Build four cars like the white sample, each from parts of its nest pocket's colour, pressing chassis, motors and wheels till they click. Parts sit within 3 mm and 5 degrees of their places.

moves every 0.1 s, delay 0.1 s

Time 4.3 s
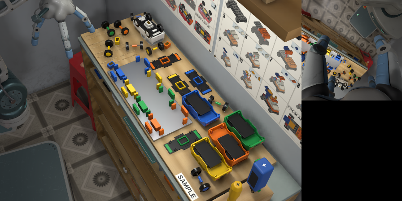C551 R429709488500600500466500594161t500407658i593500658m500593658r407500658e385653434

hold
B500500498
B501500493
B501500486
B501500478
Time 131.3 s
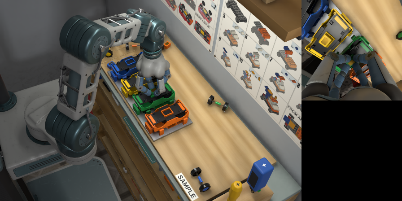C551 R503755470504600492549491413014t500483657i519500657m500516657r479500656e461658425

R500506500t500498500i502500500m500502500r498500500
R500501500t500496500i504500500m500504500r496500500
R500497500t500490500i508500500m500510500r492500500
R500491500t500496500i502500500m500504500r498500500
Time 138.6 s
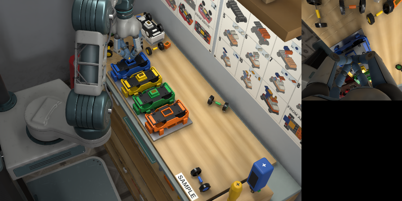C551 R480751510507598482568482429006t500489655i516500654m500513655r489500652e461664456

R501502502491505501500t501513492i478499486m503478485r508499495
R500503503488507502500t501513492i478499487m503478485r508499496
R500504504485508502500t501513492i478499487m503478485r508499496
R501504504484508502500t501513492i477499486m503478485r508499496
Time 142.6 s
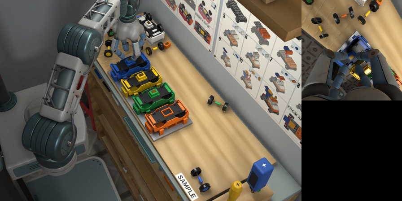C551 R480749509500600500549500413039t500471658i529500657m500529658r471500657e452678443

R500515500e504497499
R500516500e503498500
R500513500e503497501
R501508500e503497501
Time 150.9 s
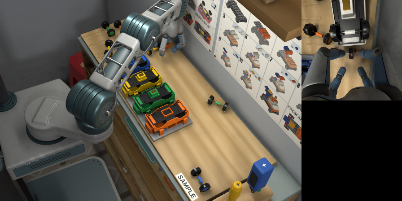C551 R514769539487599504595514473060t500461658i539500657m500539657r460500657e492695475

R503502495
R506502490
R508502486
R509502483
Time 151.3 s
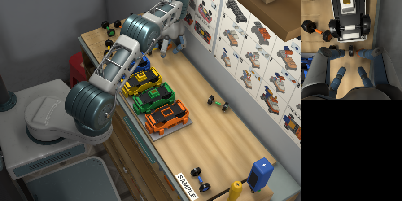C551 R516769537487599505595514473060t500461658i540500657m500539657r460500657e492695473

R509502482
R509502482
R509502483e503504488
R506502487i499500500
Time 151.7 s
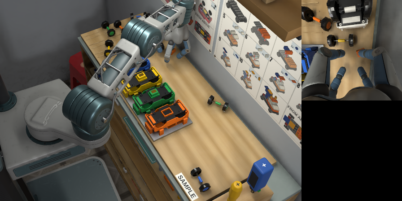C551 R520769530487599505595514473060t500461658i540500657m500539657r460500657e493695467

R504502492
R502501496
R501499498i499500501
R500495499
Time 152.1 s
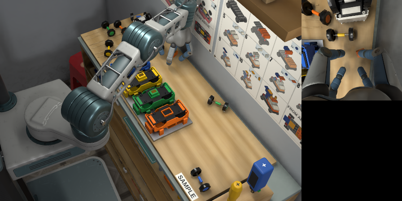C551 R521769527487599504595514473060t500461658i539500657m500539657r460500657e494695465

R500490500
R500487500
R500486500i501500500
R500489500
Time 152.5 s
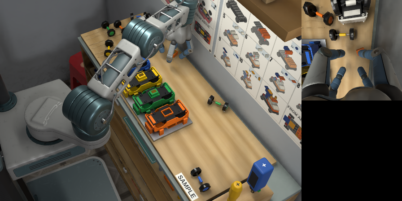C551 R521765527487599504595514473060t500461658i539500658m500539657r460500657e494693465

R499494500
hold
hold
hold
R501500503501500498500t500505500i493500499m500495500r505500500
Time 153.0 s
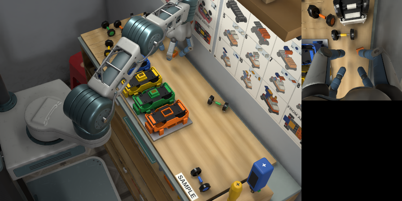C551 R521763527487599504595514473060t500461658i540500658m500539657r460500657e494690465

R502500506502500494500
R503500510504501489500t500505500m500495500
R503500514506502485500t500505500i495500500m500495500r505500500
R501501514506501486500m500496500r505500500
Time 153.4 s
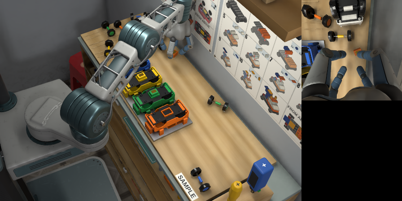C551 R522763530495600507596507473050t500466658i534500657m500535657r465500657e490695464

R499502510505501490500t500505498i493500498m500493498r507500498
R501504505503501494500t500513495i480500492m500480492r520500492
R501506501t500500501i500500501m500500501r500500501
R500506500t500496502i505500502m500505502e497505500
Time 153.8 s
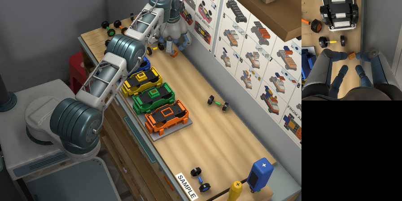C551 R523764534509599514596495471033t500473656i525500655m500526655r474500655e481706463

R500503500500500499500i510500504r491500504
hold
hold
R500501500
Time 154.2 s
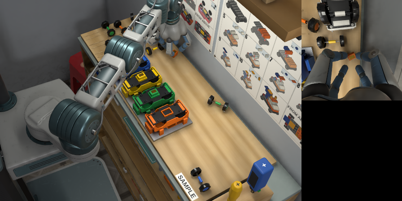C551 R523765534511598514595494471041t500470658i529500657m500530657r470500657e480707463

R501504501
R502508502
R502513503
R502516503
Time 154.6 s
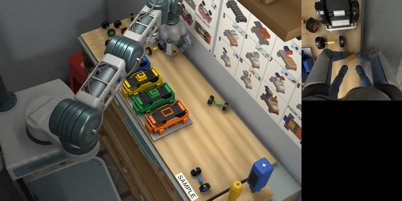C551 R523767534511598514595494471042t500469658i530500658m500530657r470500658e480708464

R501513502
R501508501
hold
hold
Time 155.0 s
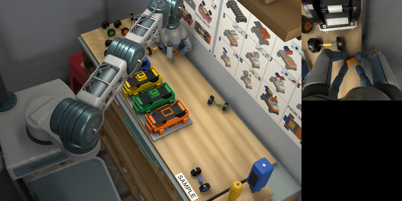C551 R524772535511598514595494471042t500469658i530500658m500530657r470500658e480710464

hold
R500500500t500505500i495500500m500496500r505500500
hold
Rt500505500i495500500m500496500r505500500
Rt500505500i495500500m500496500r505500500
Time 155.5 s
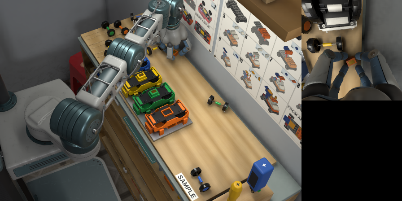C551 R524772535511598514595494471036t500473658i527500658m500528657r473500658e480710464

Rt500505500i495500500m500496500r505500500
Rt500505500i494500500m500496500r505500500
Rt500505500i500500499m500496500r500500499
Rt500505500i500500499m500496500r500500499
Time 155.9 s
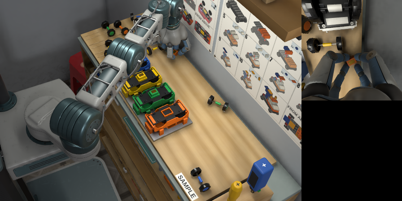C551 R524772535511598514595494471026t500479658i524500658m500523657r476500658e480710464

Rt500500499m500496500
Rt500498500m500496501
Rt500501500i499500500m500499500r501500500
Rt500510497i488500495m500490495r512500495
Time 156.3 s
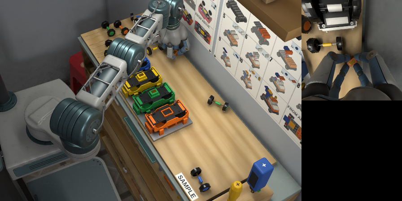C551 R524772535511598514595494471020t500480657i524500658m500519658r476500658e480710464

Rt500517492i477500488m500480487r523500488
Rt500520488i471500483m500473482r529500483
Rt500519489m500474483r527500484
hold
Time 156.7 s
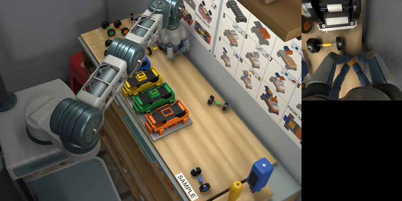C551 R524772535511598514595494471014t500484657i521500656m500517656r479500656e480710464

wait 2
R500496500
R500491498
R499479491500502500500
R498467482499504500500
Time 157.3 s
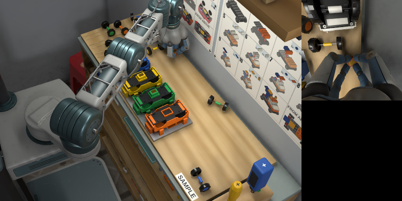C551 R524771535511598514595494471014t500484657i521500656m500517656r479500656e480710464

R496458468499506500500
R494458456499508500500
R494465445500510500500e475478463
R493476440500511501500e473484460
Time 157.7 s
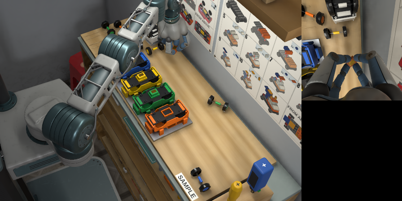C551 R523755523512598512593493463014t500484657i521500656m500517656r479500656e475699455

R493488439499511501500e469488461
R493496439499511501500e468482462
R493500441499511500500e469465463
R493500442499510501500i473501484m500475485r527501484e473453461
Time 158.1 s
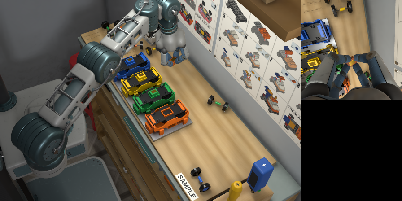C551 R520748497514598511586494449014t500484657i521500656m500517656r479500656e462693439

R492500442500510501500e477454463
R492501440500511501500e479460465
R492500440500511500500e481466467
R493501442499511500500e482472470
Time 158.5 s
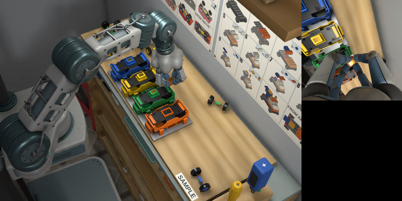C551 R517748473515598509577494436014t500484657i521500656m500517656r479500656e451674423

R494501451499509501500i473501484r527501484e488479475
R495500464499507501500i473501484r527501484e493484481
R497501479i473501484r527501484e497490489
R499501490i473501484r527501484e500494494
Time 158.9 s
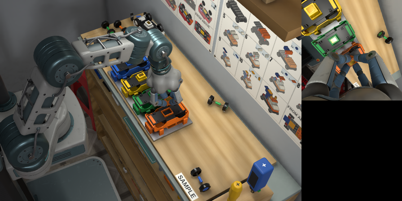C551 R515748452517598507567494426014t500484657i521500656m500517656r479500656e445664412

R499502496500501501500i473502484r527502484e502497497
R500505499i473502484r527502484e503499499
R500507500i473502484r527502484e503499500
R500507501i473502484r527502484e504499501
